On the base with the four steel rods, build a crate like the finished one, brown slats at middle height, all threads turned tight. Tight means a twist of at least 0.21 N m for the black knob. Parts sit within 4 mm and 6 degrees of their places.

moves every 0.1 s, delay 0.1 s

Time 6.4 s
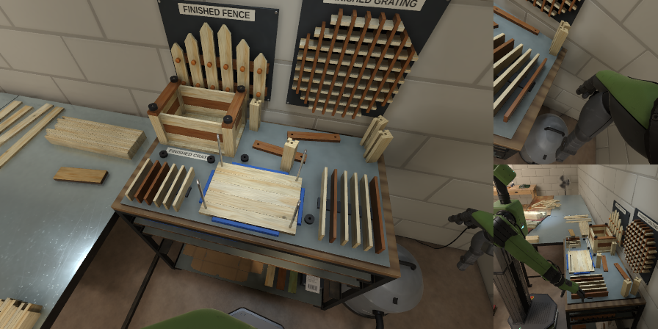C552 R626643299500600500537500593096t515488623i521606624m504606625r487607622e623532238 E522552

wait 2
Ri501500500r500489501
Ri502500500m501500500r500458494
Ri502500500m502500500r502437467
Rm502500500r503450448
Rr502478458
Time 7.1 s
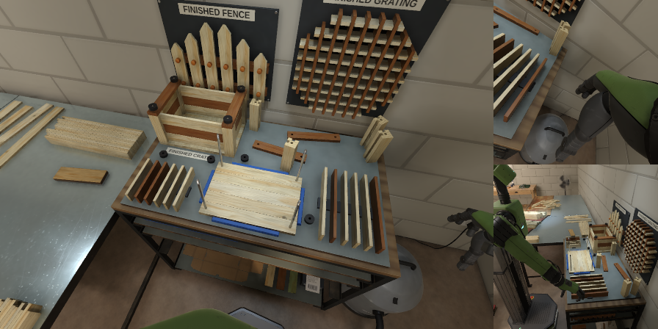C552 R626643299500600500537500593096t515488623i523605624m505606625r488550602e623532238 E522552

Rr501496479
Rr500499493
Rt500501500i501498501m500499500r500500495
R503500500500499501500t500509501i500488501m500491500r500501496
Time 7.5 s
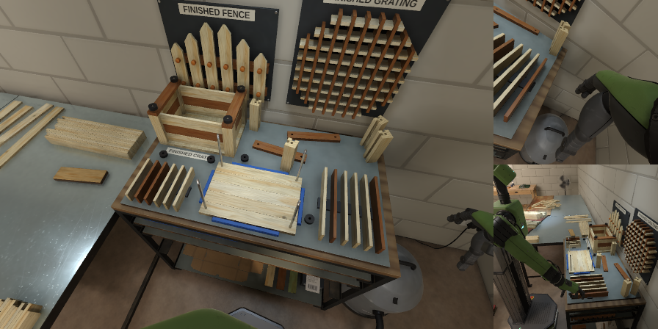C552 R626643299500600500537500593096t515488623i523606624m506606625r490539569e623532238 E522552

R508501499499498501500t500511501i500486501m500488500
R516501497499496502500t500514501i500489500m500488500
R523500495499494504500t500512500i500490499m500488500
R528499492499493505500t500513500i500490500m500488500
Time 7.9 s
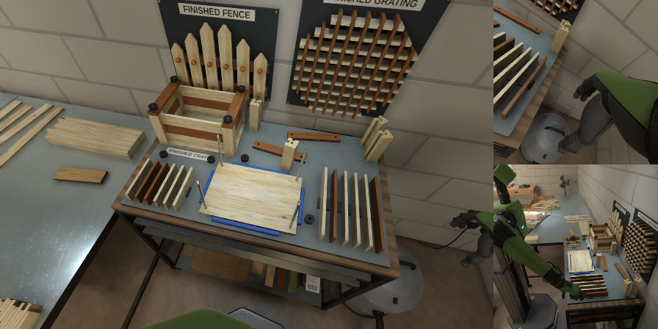C553 R631643298497600499533502594076t515501624i524591626m506593625r490540566e624534234 E522552

R531498488499492505500t500506500i500495500m500494500
R531497485499491505500t500505500i500497500m500495500
R530494482500491506500t500504500i500498500m500498500
R529493478501491506500t501512499i500493500m500494499r500500498
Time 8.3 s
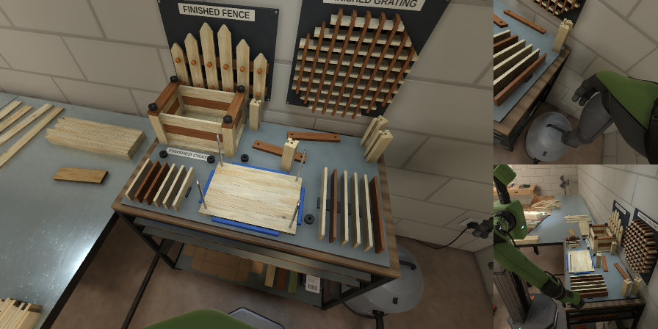C552 R642642294491600497523505597059t515510624i523583625m506584625r490540566e626537228 E522552

R527492474501491505500t500504500i500497500m500497500r500500499
R526490471502490505500t500497500i500501500m501500500r500500501
R524488469503491505500m500502500
R520488468503491505500r500500501
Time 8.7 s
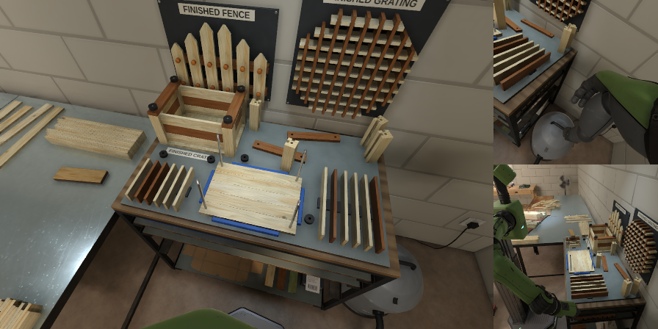C552 R655638281482598498506504600051t515514624i523580625m506581625r490540566e627544218 E522552

R516488468503492505500
R512490473502494504500
R508493480502495503500
R504496488
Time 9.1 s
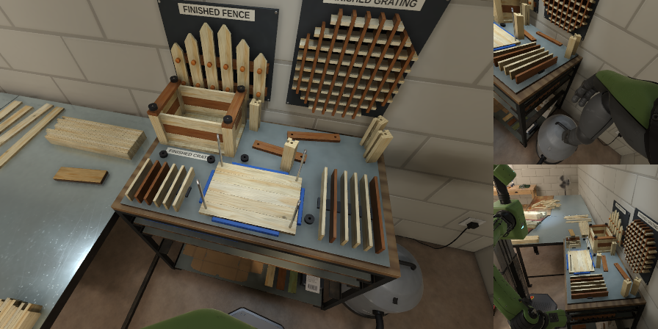C552 R662633269476597500496499600055t515512624i523581625m506582625r490540566e627548213 E522552

hold
hold
hold
E491499
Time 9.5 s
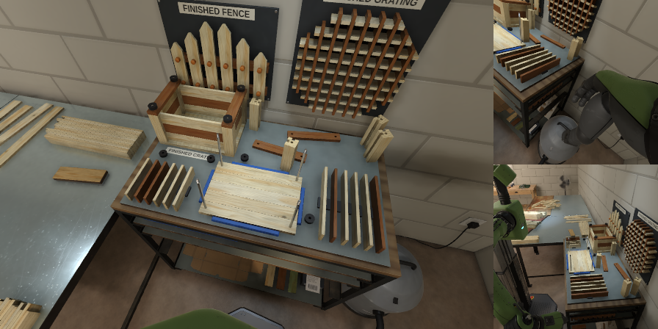C552 R663632267475597500494498600055t515512624i523581625m506582625r490540566e627548212 E522552

E468497
E435494
E401491
E375488
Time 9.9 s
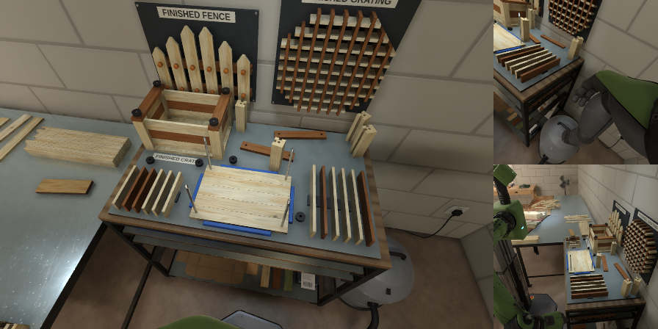C552 R655632292475597496478498598055t515512624i523581625m506582625r490540566e629548232 E513552

E362487
E363487
E379488
E407491
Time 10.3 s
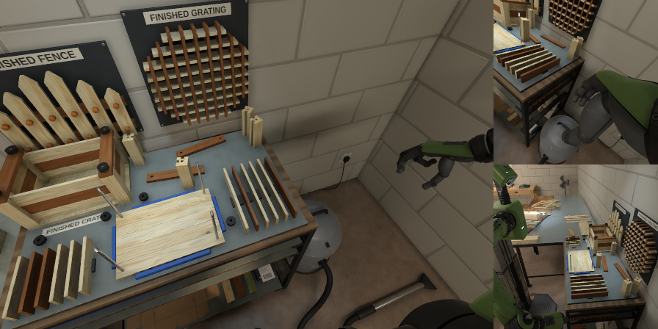C549 R598633365481597483429498570055t515512624i523581625m506582625r490540566e609549301 E480548

E443494
hold
hold
hold
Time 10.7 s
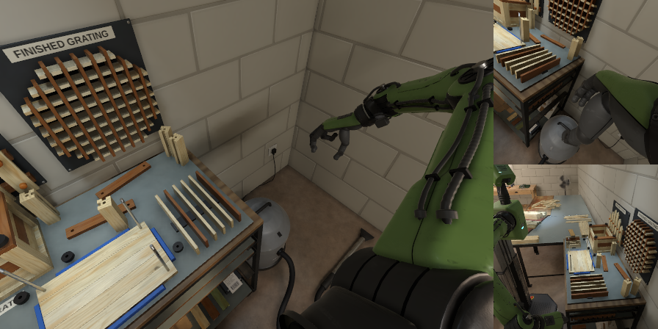C547 R561634385486597479413498550055t515512624i523581625m506582625r490540566e588549325 E465547

hold
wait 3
B500500505
B500500513
B500500524
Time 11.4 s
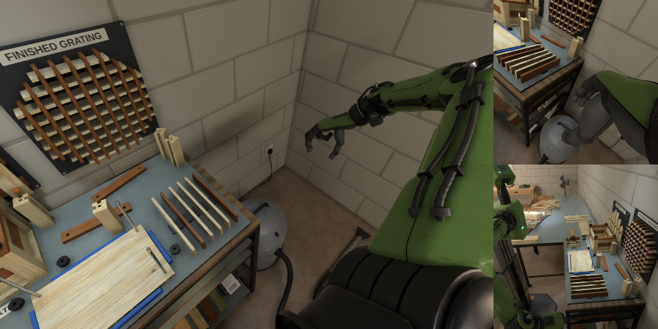C547 R560634385486597479413498549055t515512624i523581625m506582625r490540566e586549326 E465547

R498499500 B500500533
B500500542
R498500499 B500500550
B500500558
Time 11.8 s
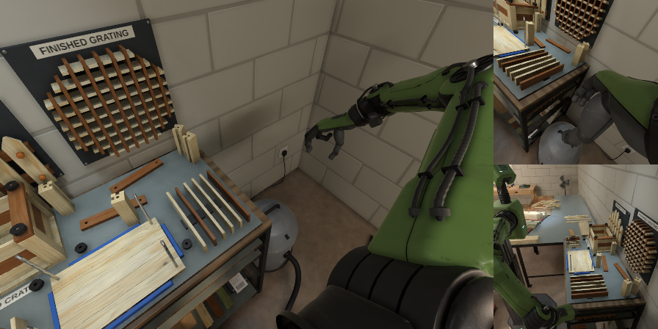C547 R560634385486597479413498549055t515512624i523581625m506582625r490540566e585549327 E465547

R499500500 B500500564
B500500569
R498499500 B500500574
B500500578
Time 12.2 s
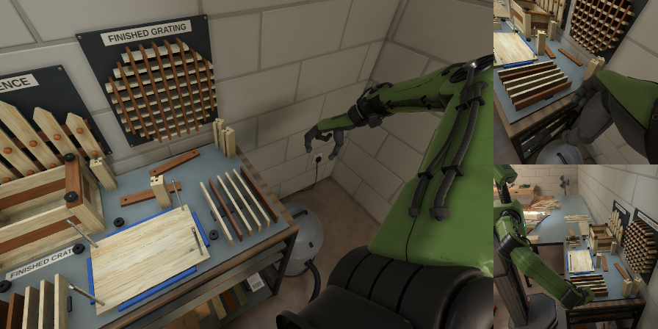C547 R560634385486597479413498550055t515512624i523581625m506582625r490540566e584549328 E465547

B500500580
B500500582
B500500583
B500500581
